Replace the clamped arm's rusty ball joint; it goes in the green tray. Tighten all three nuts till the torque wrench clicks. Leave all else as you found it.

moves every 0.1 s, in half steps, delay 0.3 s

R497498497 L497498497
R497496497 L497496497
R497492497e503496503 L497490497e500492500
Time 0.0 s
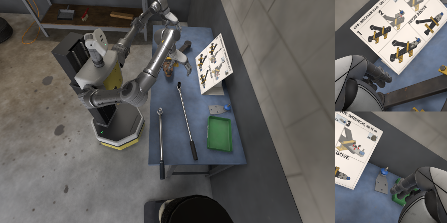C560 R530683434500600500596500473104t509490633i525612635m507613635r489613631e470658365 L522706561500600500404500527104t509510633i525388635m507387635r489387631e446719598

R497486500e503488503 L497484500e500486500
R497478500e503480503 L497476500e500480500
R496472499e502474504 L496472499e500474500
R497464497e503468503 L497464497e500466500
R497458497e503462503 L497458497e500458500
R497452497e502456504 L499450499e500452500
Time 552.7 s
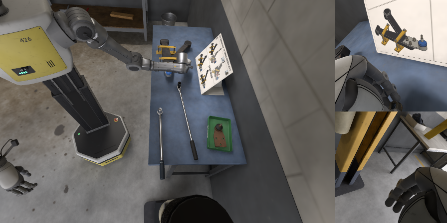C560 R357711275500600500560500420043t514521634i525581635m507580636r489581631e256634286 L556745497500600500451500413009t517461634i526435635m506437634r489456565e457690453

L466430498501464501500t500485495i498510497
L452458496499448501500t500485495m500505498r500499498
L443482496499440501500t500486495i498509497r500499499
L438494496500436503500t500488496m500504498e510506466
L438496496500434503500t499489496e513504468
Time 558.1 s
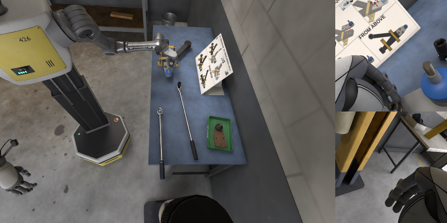C560 R356711275500600500560500420043t514521634i525581635m507580636r489581631e256634286 L523734495500600501405499531009t516462634i526436635m507437634r489454561e415682488

L499500501496620502500t496487496i499508498
L500500500499618501500t496489496i499507497
L500500500499618501500t495489496m500503499
L499500499500618503500t495490496m500502499
L497498500500594503500t496489496i498506498
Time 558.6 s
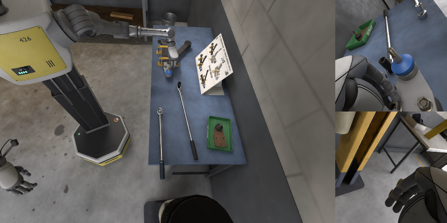C560 R357711275500600500560500420043t514521634i525581635m507580636r489581631e256634286 L523734496501600501479500598009t517462634i526437635m506437635r489454561e441664497

L499498501500550503500t496486496i498507498m501503499
Lt496484495i498508498m500504499
L496498502t496483494i498510496m500505498
Lt496484494m500505498
Lt498492497i499505498m500502499
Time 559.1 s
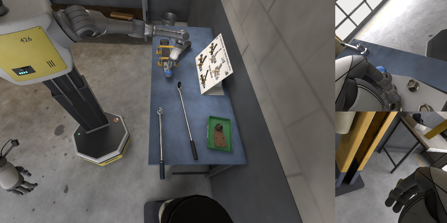C560 R357711275500600500560500420043t514521634i525581635m507580636r489581631e256634286 L524734496500600500541500591009t517461634i526436635m507437635r489454561e461657491

Lt500500501i500499500m501500500
L497500500500492500500t500501500m500499500
L496500502500484500500i500499500
L496500502500458500500t500500499i500499500m500498500
L496500502500422500500t500501499i500498500m500498500
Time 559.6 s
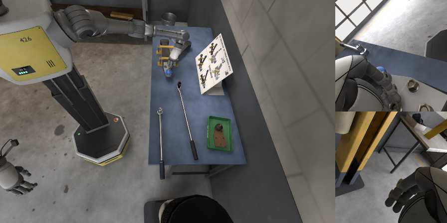C560 R357711275500600500560500420043t514521634i525581635m507580636r489581631e256634286 L524734495500600500540500592011t516463635i527435635m507437634r489454561e461657491

L496500502500394500500t499505499i499495500m500494500
L493498502500382497500t499506500i499495500r500502505
L493496502500380497500m500496501r500503507
L494496500500380497500t500502501r500503507
L497498500500380497500r500501506e386566469
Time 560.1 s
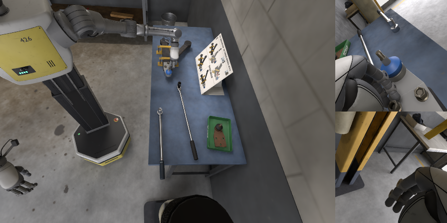C560 R357711275500600500560500420043t514521634i525581635m507580636r489581631e256634286 L523735496499600501472499596020t516468633i526431635m506431634r489454561e440664498

L500498497500382494500e405582438
L500498497500382494500
L498498496501382496500e465604379
L498500496501380499500r500500501
L501500496503380500500
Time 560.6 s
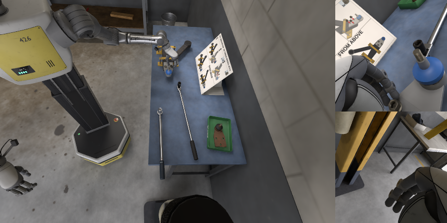C560 R356711275500600500560500420043t514521634i525581635m507580636r489581631e256634286 L523734496499600500403499524024t515470634i526429635m506430635r489457570e414681488

L503500497503382500500
L500500497504382501500
L499502499503380503500
L501500499503380503500
L501500499503380503500
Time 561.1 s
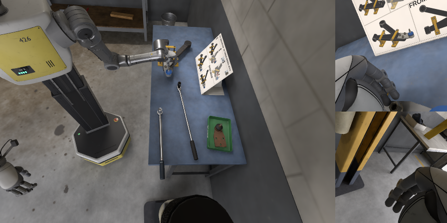C560 R356711275500600500560500420043t514521634i525581635m507580636r489581631e256634286 L523734495501600498430499428024t515470634i526429635m506430635r489457571e422701454

L501498499504382504500
L501498499503382506500
L501498499502380504500
L501496499502406504500
L500496500502450504500
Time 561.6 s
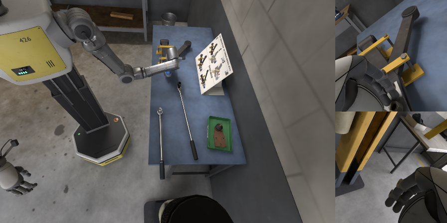C560 R357711275500600500560500420043t514521634i525581635m507580636r489581631e256634286 L523735495501600499527499404024t515470634i526429635m506430635r489457571e452698432

hold
hold
hold
hold
L500498500500502500500t500498500m500502500
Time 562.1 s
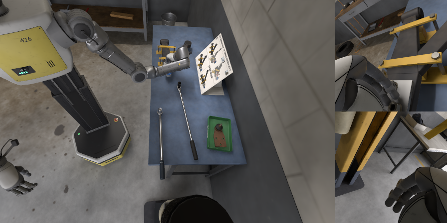C560 R357711275500600500560500420043t514521634i525581635m507580636r489581631e256634286 L523735495500600500565500424024t515470634i526429635m506430635r489457571e465691431

Lt501495500i500504501m500505500
L499498501501502499500t501495500i500507501
L496498502501504499500t501495500i500504500m500505500
L496498502500512500500t501496500i500505500m500504500
L497498500499526499500t500495499i499504499m500503499e470518505
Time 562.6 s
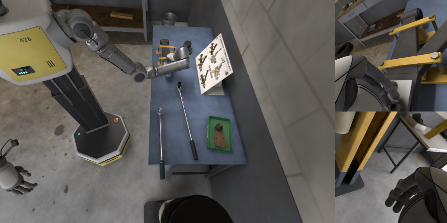C560 R357711275500600500560500420043t514521634i525581635m507580636r489581631e256634286 L523734495500600500564500423017t516466634i526432636m506434636r489457571e465691431

L496500502499560499500t501487496i499508498m500506497r500499497
L496500502500594500500t502481493i498510496m500509495r500500497
L496498502500614500500t501486495i499506498m500506497r500500497
L494498503499618499500t501485495i498507498m500507497r500500497e374538552
L494498503499618499500t501486495r500500497
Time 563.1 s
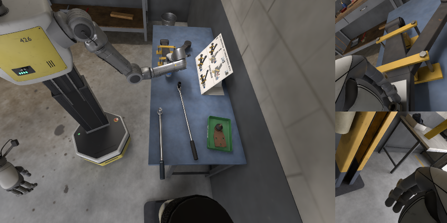C560 R357711275500600500560500420043t514521634i525581635m507580636r489581631e256634286 L523735495500600500529500404009t516463634i526437635m506437635r489456569e453698433

L496498504499618499500t501486496r500500497
L496498504500618497500t501487496r500499497
L496498504498618496500t501488496r500499497
L496498504497620497500t500488496i499506498m500506498r500499497
L497498506497618500500t500489497r500499497
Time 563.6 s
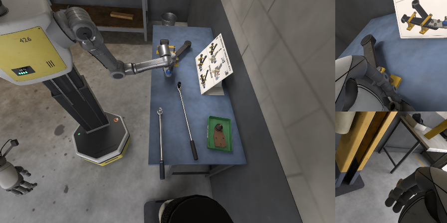C560 R356711275500600500560500420043t514521634i525581635m507580636r489581631e256634286 L523735495499600501432500426009t516462634i525437636m507437635r489456565e425702451

L497498506497618500500t500490497
L499498504496618499500t500490497i499506498r500499498
L497498503496618499500t500491497i499505498m500505498r500498499e535388621
L497500506496618499500t500491497e569404584
L499498504496618502500t500492497m500505498r500499500
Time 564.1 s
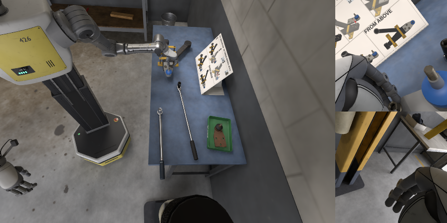C560 R356711275500600500560500420043t514521634i525581635m507580636r489581631e256634286 L523735495499600502402499522010t516462634i526437636m507436635r489455561e414683487

L499498501496618502500t500491497m500506497
L499498501499618501500t500489497i499507498m500507497
L499498501499618501500t500487496m500508497
L499496501499618501500t500485495i498507498
L499496501500610503500t500485495
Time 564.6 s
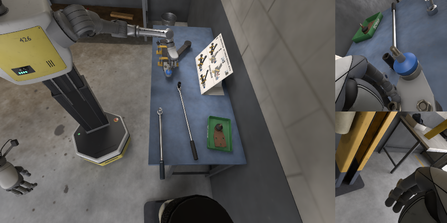C560 R357711275500600500560500420043t514521634i525581635m507580636r489581631e256634286 L523735496501600501470499595009t516462634i526437635m507436635r489453560e438663499

L499496501500572503500t500486496i498506498
Lt500487496m500507497
Lt500488496
Lt499492498i499504499m500504499
Lt499494498i500503499m500503499
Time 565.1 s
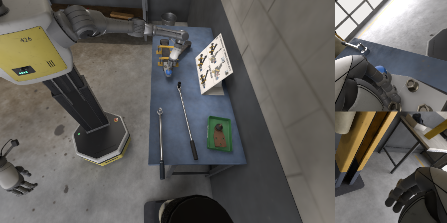C560 R357711275500600500560500420043t514521634i525581635m507580636r489581631e256634286 L523735496500600499541500591009t516462634i526437635m507436635r489453560e461656492

Lt500498500i500501500m500501500
L497498500500496500500t500500499i500500499m500500499
L497498500500488500500t500501500i499499500
L496498502500474500500m500499500
L497498503500440500500t500501500i500499500m500499500
L496498502500406500500t500502500i500497500m500497500
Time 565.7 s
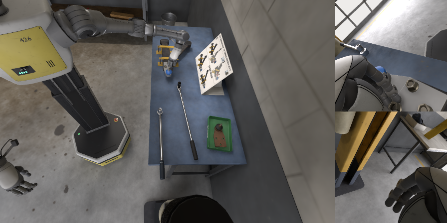C560 R357711275500600500560500420043t514521634i525581635m507580636r489581631e256634286 L523735495500600500540500592012t516464634i526436635m507435635r489453560e460656492

L496498502501386499500t499505500i500494500m500495500r500501503
L496496502500382497500i500494500r500503507
L496498502498380496500i500497500e366552505
L494498500500380497500t500501500r500502507
L496498499500382497500r500501505e391570461
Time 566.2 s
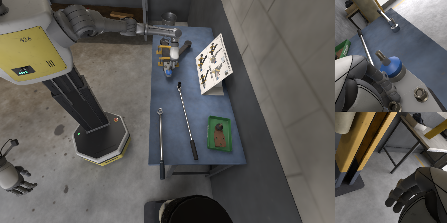C560 R357711275500600500560500420043t514521634i525581635m507580636r489581631e256634286 L523735496498600501472498596020t516467634i526431636m507431635r489454562e437663499

L498496496500382494500
L500498494500382494500e444608393
L501498496501382496500
L501502496501382499500
L500502497503380500500
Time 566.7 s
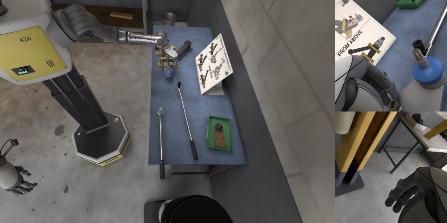C560 R356711275500600500560500420043t514521634i525581635m507580636r489581631e256634286 L523734496499600499403499524024t515469634i526429636m507429636r489457571e413682488

L500502497504380501500
L500500497504380501500
L500500497503382503500
L501500499503382503500
L501500499503380506500
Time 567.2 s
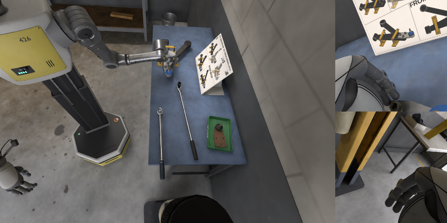C560 R356711275500600500560500420043t514521634i525581635m507580636r489581631e256634286 L523734495501600498431499428024t515469634i526429636m507429636r489457571e424701453

L501500499503380506500
L501498499502382504500e630454461
L501498499503390503500
L500496500502428504500
L499496499500470503500
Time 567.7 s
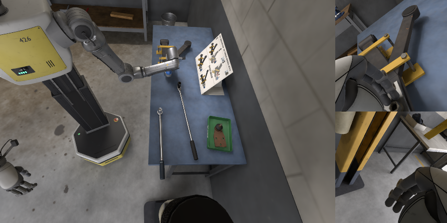C560 R357711275500600500560500420043t514521634i525581635m507580636r489581631e256634286 L523735495501600499528499404024t515469634i526429636m507429636r489457571e454697434

hold
hold
Lt500498500i500502500m500502500
L500498500500502500500t501495500i500506500m500505500
L501500501500504500500m500505500
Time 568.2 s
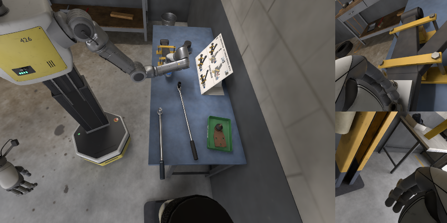C560 R357711275500600500560500420043t514521634i525581635m507580636r489581631e256634286 L523735495500600500565500424024t515469634i526429636m507429636r489457571e464692432

L499500501500506500500t501496500i500506500m500505500
L496498502500512500500t501496500m500504500
L497498500500524500500t500496499i499503499m500502499
L497498500500560500500t501488496i499506497m500505497r500499497
L496498502500594500500t501485494i498507497m500506496r500500497
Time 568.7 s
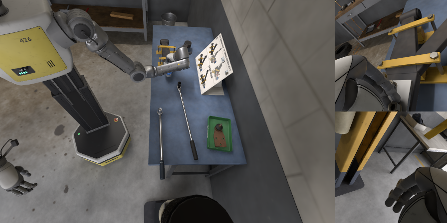C560 R357711275500600500560500420043t514521634i525581635m507580636r489581631e256634286 L523735495500600500562500422013t516465634i526435636m507435636r489457571e463693433

L493498502500614500500t501485495m500507497r500500497e375546539
L493498502500618497500t501483494i499507498m500508497r500500497
L493496504500618497500t501480493i499510497m499510496r500500497
L493496504499618499500t501480492m499510495r500499497
L496498504499618499500t501479492m499511495r500499497e394484606
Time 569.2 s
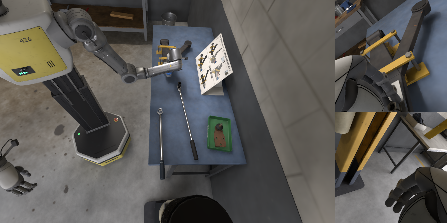C560 R357711275500600500560500420043t514521634i525581635m507580636r489581631e256634286 L523735495499600500498500400010t516462633i525437635m507436635r489457568e439702440

L496496504497618497500t501481493m500510496r500499497
L495496506497618497500t501482494i498508497r500499497
L496496507497618497500t501483494i498507497m500509496
L497496506496618499500t501484494r500499498
L497498506496618499500t500486495m500508496r500499499e507384641
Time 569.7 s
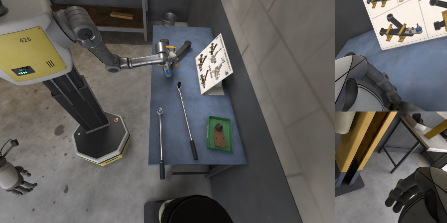C560 R356711275500600500560500420043t514521634i525581635m507580636r489581631e256634286 L523735495499600501413500451009t517462633i526438635m506436635r489455563e415696467

L497498506497618500500t500486496i499506498m500508497r500499499e543386615
L499498507497618500500t500486495i499507498
L500498506497618500500t500485495m499509496e600422548
L502496504496618502500t500485495
L501496501496618502500t500486495
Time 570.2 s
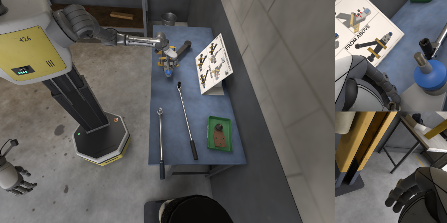C560 R356711275500600500560500420043t514521634i525581635m507580636r489581631e256634286 L523735495499600502414499551009t517462633i526438635m507435635r489454560e420670498

L501496501499618501500t500487495
L501496501499618501500t500487496m500508497
L501496501500612503500t500486496
L501494501500572503500t500485495
L500494500500530503500t500485495m500508497
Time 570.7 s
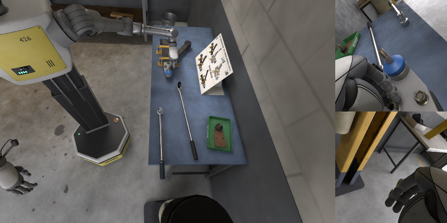C560 R357711275500600500560500420043t514521634i525581635m507580636r489581631e256634286 L523735496501600500500500600009t517462633i526438635m506436635r489454560e451658496

Lt500486495
Lt499487496i498506498
Lt499491497i499504499m500506498
Lt500497499i500501499m500502499
L499496499500496500500t500501500i501500500m500499500
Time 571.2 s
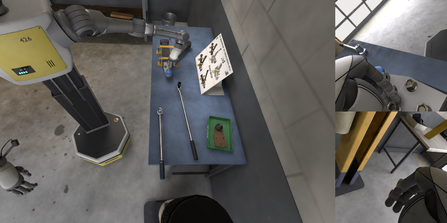C560 R357711275500600500560500420043t514521634i525581635m507580636r489581631e256634286 L523735496500600500542500591009t517462634i526438635m506436635r489454560e461655492

L499496499500488500500i500499500
L499498501500474500500m500499500
L497498500501440499500t500500499i499499500m500499500
L496498502501406499500t500502500i500497500m500497500
L494498503499386499500t499505500i500493500m500496500r500501503
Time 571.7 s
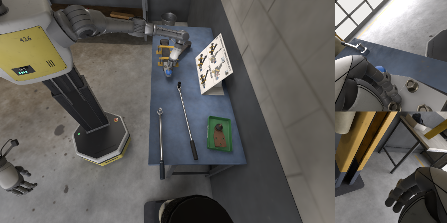C560 R357711275500600500560500420043t514521634i525581635m507580636r489581631e256634286 L523735496499600500536500593012t516464634i527437635m506434635r489454560e459656493

L494498503499382499500t499505500i499493499r500501506
L494498503500380497500
L494498500500380497500t500501500i499499500r500501506
L496498499500382494500m501499500r500501505e387564471
L497498497500382494500r500502504
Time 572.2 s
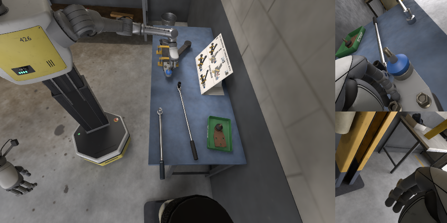C560 R356711275500600500560500420043t514521634i525581635m507580636r489581631e256634286 L523735496498600501453498588023t515469634i526429635m506430635r489455564e431664501

L498498496501382496500r500501503e439612399
L500498497503382497500
L500502497501380499500
L500502497503380500500
L500502497504380501500
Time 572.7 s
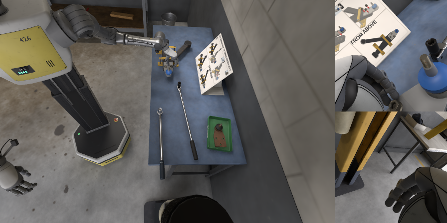C560 R356711275500600500560500420043t514521634i525581635m507580636r489581631e256634286 L523734496499600499400499504024t515469634i525429635m507429635r489457571e412685484

L499502499504380501500
L499502499503382503500
L500500500503382503500
L501500499503380506500
L501500499503380506500
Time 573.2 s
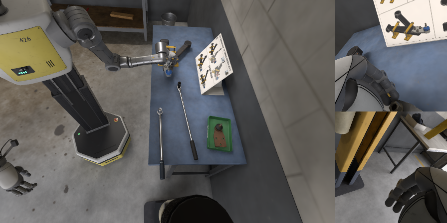C560 R357711275500600500560500420043t514521634i525581635m507580636r489581631e256634286 L523735495501600498447499415024t515469634i525429635m507429635r489457571e428702450

L501498499502382504500
L500498500502390504500e620446475
L499498499502428504500
L497496500502470504500
hold
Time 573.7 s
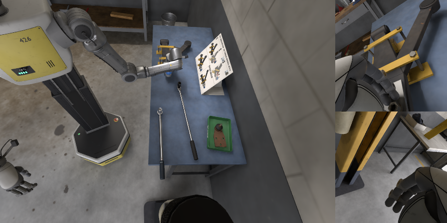C560 R357711275500600500560500420043t514521634i525581635m507580636r489581631e256634286 L523735495502600499546498411024t515469634i525429635m507429635r489457571e459694434

hold
hold
hold
Lt500498500i500503500m500504500
L499500501500502500500t501496500i500505500m500505500
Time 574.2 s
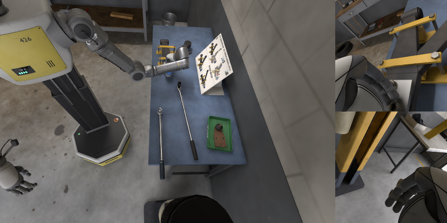C560 R356711275500600500560500420043t514521634i525581635m507580636r489581631e256634286 L523735495500600500565500424024t515469634i525429635m507429635r489457571e463692434

Lm500505500
L496498502500504500500t500497501i500505500m500505500
L496496502500512500500t500497501i500504500
L497498500500526500500t500499500
L497500500500560500500t501489496i499505498m499505497r500500499
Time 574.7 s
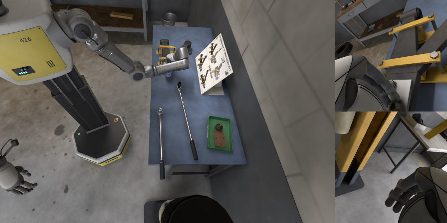C560 R357711275500600500560500420043t514521634i525581635m507580636r489581631e256634286 L523735495500600500564500423016t516466634i525434635m507434635r489457571e463692434

L496500502499594499500t502479492i498509496m499510495r500500497
L494498503499614499500t502479492
L494496503500618497500t502480493i499510497r500500497e372530558
L497496503500618497500t501480493i499511496r500500497
L497496503499618499500t501480493r500500497
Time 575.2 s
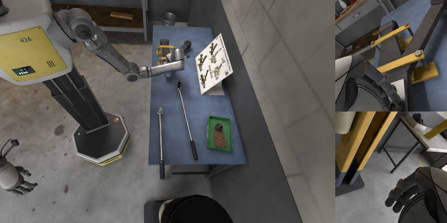C560 R357711275500600500560500420043t514521634i525581635m507580636r489581631e256634286 L523735495499600500519500402010t516463634i525436635m506438634r489456570e445700439

L497498503499620499500t501481493i498512496r500500497e394480606
L497498503497620497500t501482494i498511497m500506498r500499497
L497496503497618497500t501484494r500499497
L499496501497618497500t500485495i498511496m500505498r500499497
L499498501496618499500t500487496i498509497r500499497
